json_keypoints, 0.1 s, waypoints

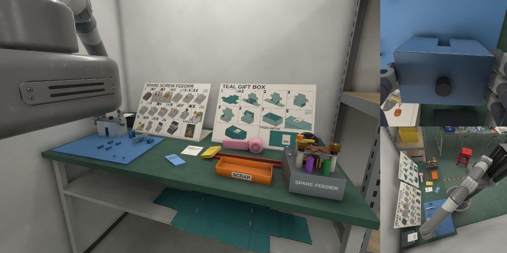R 634 471 885, 0 0 -100, -5 100 0, 118, tips 0 -72 176, 30 69 178, 0 69 178, -30 69 178. Base. Camera -98 -325 1130, 87 40 -27, 42 -91 -1
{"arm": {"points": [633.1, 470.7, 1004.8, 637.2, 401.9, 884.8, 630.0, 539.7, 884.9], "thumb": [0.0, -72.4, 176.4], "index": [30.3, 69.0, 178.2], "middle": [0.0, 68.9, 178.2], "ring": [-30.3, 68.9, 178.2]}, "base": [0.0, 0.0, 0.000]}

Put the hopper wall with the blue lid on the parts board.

{"arm": {"points": [632.2, 471.4, 1002.7, 635.9, 409.6, 882.7, 629.5, 533.2, 882.7], "thumb": [0.0, -58.3, 178.4], "index": [30.3, 61.2, 178.9], "middle": [0.0, 61.2, 178.9], "ring": [-30.3, 60.2, 179.2]}, "base": [0.1, 0.0, 0.000]}
